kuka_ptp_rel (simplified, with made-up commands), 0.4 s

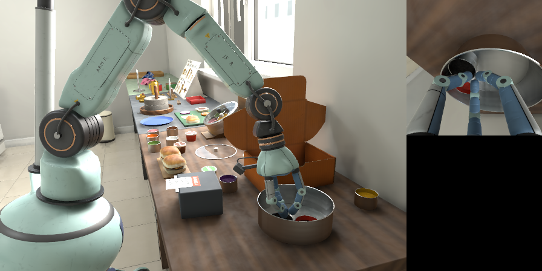R joints 39 23 109 -11 27 -42, 347 -367 50, 4 -30 -95, 97 23 -3, 7, tips 0 -13 146, 10 6 146, -8 6 146. Torso joints 167. Base. Camera -127 -826 444, 47 83 -30, 86 -51 -5

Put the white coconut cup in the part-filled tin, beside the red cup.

PTP_REL {A1 0.37, A2 -8.40, A3 0.43, A4 5.67, A5 7.08, A6 -5.26}
GRIP(9.8)
SET_thumb({thumb_x 0.0, thumb_y 0.2, thumb_z 1.0})
SET_index({index_x 1.1, index_y 0.8, index_z 0.2})
SET_middle({middle_x -1.4, middle_y 0.5, middle_z 0.0})
